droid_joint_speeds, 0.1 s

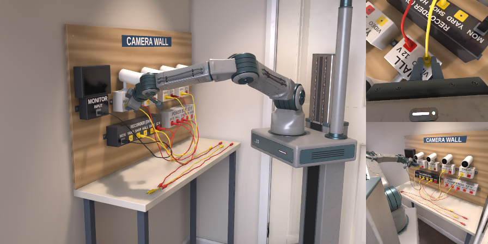R joints -33 67 -68 73 -3 46 27, 725 -184 298, 17 -87 -46, 50 48 -72, 17. Torso joints 538. Base. Camera 1071 1421 542, -34 -92 -19, -94 34 0

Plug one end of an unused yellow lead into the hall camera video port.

[0.00, 0.02, 0.01, -0.05, 0.00, 0.04, 0.01, 0.77, 0.000, 0.000, 0.000, 0.00]
